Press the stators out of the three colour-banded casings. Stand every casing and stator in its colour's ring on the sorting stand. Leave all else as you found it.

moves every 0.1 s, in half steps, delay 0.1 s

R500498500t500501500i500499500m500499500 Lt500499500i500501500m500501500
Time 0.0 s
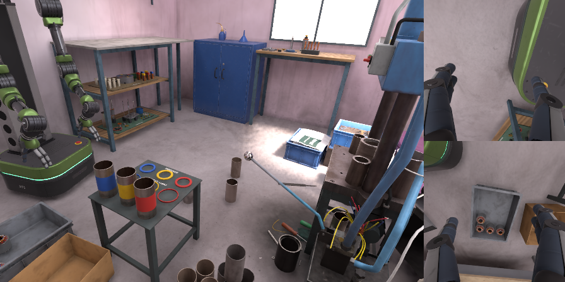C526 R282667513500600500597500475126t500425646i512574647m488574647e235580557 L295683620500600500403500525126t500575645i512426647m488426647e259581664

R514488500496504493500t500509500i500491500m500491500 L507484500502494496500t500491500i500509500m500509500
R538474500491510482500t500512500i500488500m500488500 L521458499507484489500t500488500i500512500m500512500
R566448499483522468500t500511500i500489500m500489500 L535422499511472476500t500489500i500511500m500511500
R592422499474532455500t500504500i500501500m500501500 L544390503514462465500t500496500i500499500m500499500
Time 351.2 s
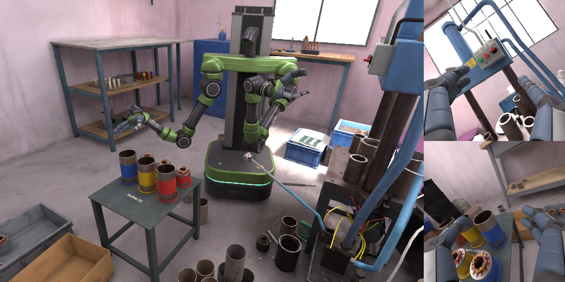C526 R395625527482514403408531522095t500443646i512556647m488556647e457672606 L591551500580456460495562422084t500551646i512450647m488450647e561648553

L367564461545514429500
L367570458544514427500
L369578457544514427500
L372586457544514427500
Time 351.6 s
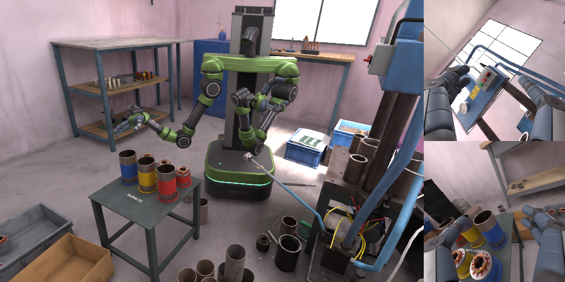C526 R395625527482514403408531522095t500443646i512556647m488556647e457672606 L571559494559441445516576437084t500551646i512450647m488450647e562657563

L375596458544514427500
L380604459544516427500
L386614461543516426500
L391622462543516426500
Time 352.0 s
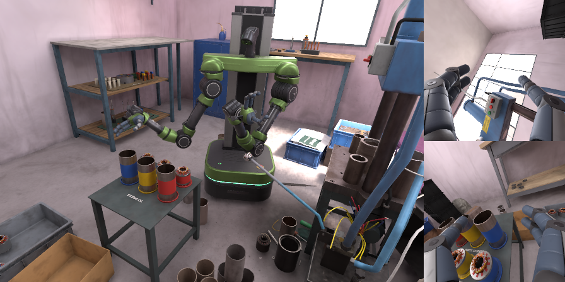C526 R395625527482514403408531522095t500443646i512556647m488556647e457672606 L550573487529439427543577453084t500551646i512450647m488450647e565663571

L397630463542516427500
L403634466543516429500
L414640469543516429500
L423646471543516429500
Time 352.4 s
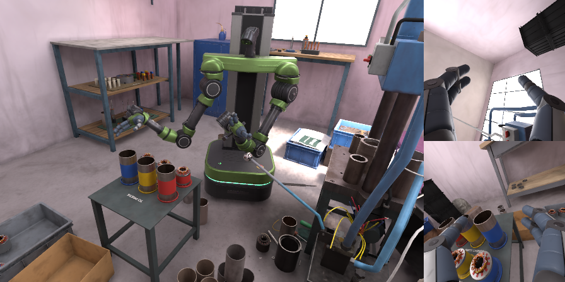C526 R395625527482514403408531522095t500444646i512556647m488556647e457672606 L529596480496454411572560466084t500551646i512450647m488450647e569668576

L432652474543516429500
L441658478541516430500
L451660481541516430500
L462664484541516430500
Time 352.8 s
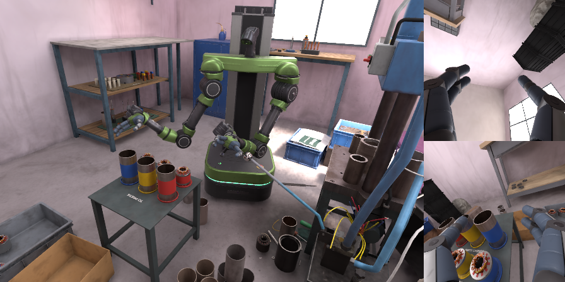C526 R395625527482514403408531522095t500443646i512556647m488556647e457672606 L517621475475481405589535470084t500551646i512450647m488450647e572670579

L473666486543518429500
L482668490544518430500
L494670494544518430500
L505670497544518430500
